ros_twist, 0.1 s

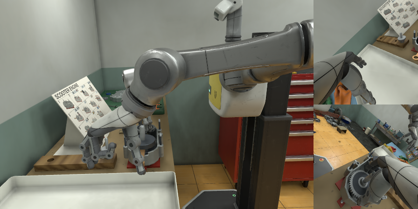R 444 77 867, -1 0 -100, -34 94 1, 78, tips 11 2 134, 26 96 136, 7 95 135, -11 47 60. L 468 553 983, 1 0 -100, -97 25 -1, 101, tips 9 7 134, 25 -110 136, 7 -109 135, -11 -43 71. Base. Camera 367 969 1243, 2 -96 -30, -100 -1 -4

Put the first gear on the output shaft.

right_twist: {linear: {x: 0.000, y: -0.001, z: -0.008}, angular: {x: 0.00, y: 0.00, z: 0.00}}
right_gripper: {position: 0.063}
right_thumb: {thumb_x: 0.000, thumb_y: 0.000, thumb_z: 0.000}
right_index: {index_x: 0.000, index_y: 0.000, index_z: 0.000}
right_middle: {middle_x: 0.000, middle_y: 0.000, middle_z: 0.000}
right_ring: {ring_x: 0.000, ring_y: 0.000, ring_z: 0.000}
left_twist: {linear: {x: 0.000, y: 0.000, z: 0.000}, angular: {x: 0.00, y: 0.00, z: 0.00}}
left_gripper: {position: 0.101}
left_thumb: {thumb_x: 0.000, thumb_y: 0.000, thumb_z: 0.000}
left_index: {index_x: 0.000, index_y: 0.000, index_z: 0.000}
left_middle: {middle_x: 0.000, middle_y: 0.000, middle_z: 0.000}
left_ring: {ring_x: 0.000, ring_y: 0.000, ring_z: 0.000}
cmd_vel: {linear: {x: 0.000, y: 0.000}, angular: {z: 0.00}}
